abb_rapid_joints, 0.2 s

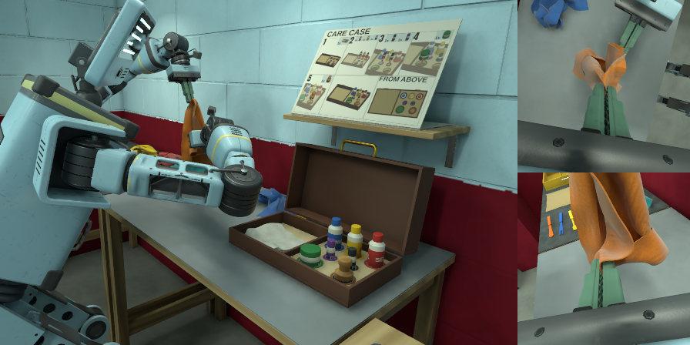R joints 106 34 -65 112 -83 44 -14, 481 48 237, 9 91 -40, 100 -9 1, 2. L joints 156 37 -89 85 -52 93 -26, 502 140 389, 6 -38 -92, -99 -14 -1, 2. Torso joints 350. Base. Camera -90 -1109 477, 57 78 -25, 81 -58 3
T_ROB_R: MoveAbsJ [106.0,33.7,-64.8,112.4,-83.0,44.5,-13.6], vmax, fine, tool0;
T_ROB_R: g_MoveTo 2.0;
T_ROB_L: MoveAbsJ [156.4,36.8,-89.2,84.9,-52.2,92.9,-25.6], vmax, fine, tool0;
T_ROB_L: g_MoveTo 2.4;
Set_torso [350.0];
Set_base [0.0,0.0,0.0];

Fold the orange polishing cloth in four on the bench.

T_ROB_R: MoveAbsJ [110.7,32.7,-65.1,110.5,-79.9,51.5,-13.2], vmax, fine, tool0;
T_ROB_R: g_MoveTo 0.4;
T_ROB_L: MoveAbsJ [155.9,38.0,-88.6,87.1,-52.9,93.5,-24.5], vmax, fine, tool0;
T_ROB_L: g_MoveTo 0.6;
